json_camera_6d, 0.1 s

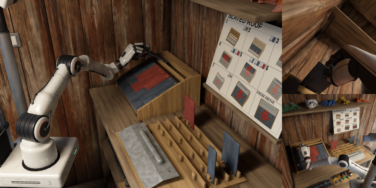R 44 -267 1948, 94 -1 34, 14 -90 -41, 1, tips 22 55 176, 34 77 177, 10 77 178, -14 60 79, -31 60 72. Base. Camera 928, -4 -89 -46
{"arm": {"position": [0.044, -0.267, 1.948], "rotation": [-0.313, -0.429, 0.848, 0.139, -0.903, -0.406], "gripper": 0.001, "thumb": [0.022, 0.055, 0.176], "index": [0.034, 0.077, 0.177], "middle": [0.010, 0.077, 0.178], "ring": [-0.014, 0.060, 0.079], "little": [-0.031, 0.060, 0.072]}, "base": [0.000, 0.000, 0.000]}

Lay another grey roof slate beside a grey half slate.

{"arm": {"position": [0.044, -0.261, 1.953], "rotation": [-0.338, -0.422, 0.841, 0.138, -0.906, -0.400], "gripper": 0.000, "thumb": [0.025, 0.081, 0.166], "index": [0.031, 0.067, 0.173], "middle": [0.008, 0.065, 0.171], "ring": [-0.015, 0.061, 0.079], "little": [-0.031, 0.060, 0.072]}, "base": [0.000, 0.000, 0.000]}
